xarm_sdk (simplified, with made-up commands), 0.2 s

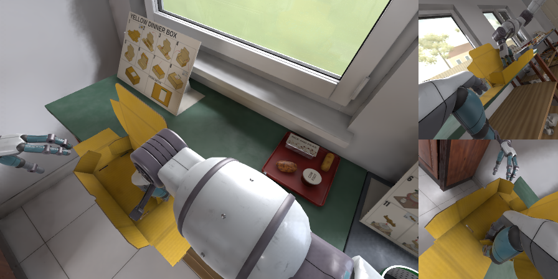R 736 243 801, 13 -31 -94, 14 95 -29, 17, tips 26 54 150, 32 74 152, 4 109 152. L 682 644 784, 39 -43 -81, -51 64 -58, 119, tips 22 14 152, 30 -130 153, 6 -130 154. Base. Camera 551 49 1347, 61 23 -76, 42 -91 6
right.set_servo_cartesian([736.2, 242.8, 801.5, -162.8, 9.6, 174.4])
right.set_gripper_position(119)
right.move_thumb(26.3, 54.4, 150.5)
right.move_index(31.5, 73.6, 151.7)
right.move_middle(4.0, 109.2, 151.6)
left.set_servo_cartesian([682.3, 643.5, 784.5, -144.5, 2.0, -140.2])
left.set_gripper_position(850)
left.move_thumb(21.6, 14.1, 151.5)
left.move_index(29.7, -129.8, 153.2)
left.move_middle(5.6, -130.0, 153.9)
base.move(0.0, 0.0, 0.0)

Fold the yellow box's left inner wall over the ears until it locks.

right.set_servo_cartesian([735.7, 241.4, 789.6, -160.6, 8.3, 175.2])
right.set_gripper_position(13)
right.move_thumb(28.7, 80.7, 136.8)
right.move_index(29.9, 55.7, 144.3)
right.move_middle(5.6, 121.4, 153.8)
left.set_servo_cartesian([669.6, 647.3, 747.2, -130.6, 1.4, -132.0])
left.set_gripper_position(849)
left.move_index(29.7, -130.1, 153.2)
left.move_middle(5.5, -129.8, 154.0)
base.move(-0.2, -0.2, 0.0)
